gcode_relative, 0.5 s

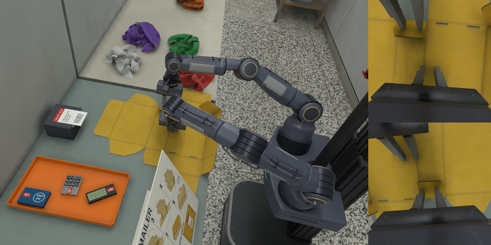R 671 -89 45, -1 17 -99, 100 4 0, 25. L 621 9 17, 2 -35 -94, -100 -3 -1, 25. Base. Camera 515 831 958, 5 -68 -73, -97 -20 11

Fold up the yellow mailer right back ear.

T1 G91 G1 X-19.3 Y0.8 Z-2.4 A-6.0 B-0.3 C0.0 S25.4
T2 G91 G1 X0.0 Y0.4 Z0.9 A0.0 B0.0 C0.0 S24.7
